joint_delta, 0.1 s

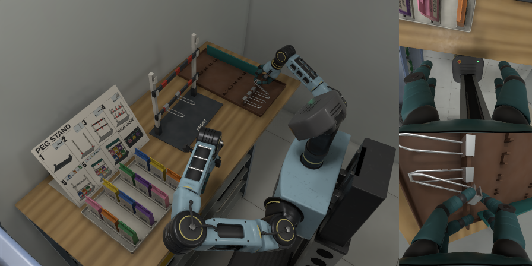R joints -20 59 44 93 65 -87 -11, 399 -614 847, 38 -5 -92, 91 -13 38, 6, tips 31 8 123, 19 30 135, -19 43 131, -19 8 119. L joints 118 41 -98 122 -69 85 -9, 365 85 975, 6 -5 -100, 2 -100 5, 112, tips 19 66 131, 19 -66 131, -19 -66 131, -19 66 131. Torso joints 600. Base. Camera 78 682 2015, 29 -56 -77, -88 -47 0

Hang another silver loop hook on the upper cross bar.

R533504478581516486598494t500503498i500492499m500500500r500499500 L499500500499500500500500 B500500500
